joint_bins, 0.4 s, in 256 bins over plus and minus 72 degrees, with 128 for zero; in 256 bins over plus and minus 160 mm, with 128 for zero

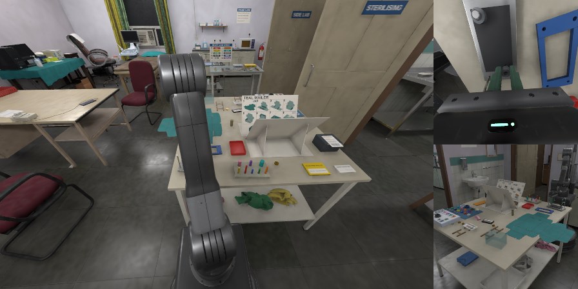R joints -12 38 96 0 46 -68, 515 33 64, 0 0 -100, 99 -17 0, 16. Torso joints 443. Base. Head -4 40. Camera -84 -6 674, 76 -5 -64, -7 -100 0

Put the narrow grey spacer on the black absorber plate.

128 131 129 128 124 128 1 128 128 128 128 128 128
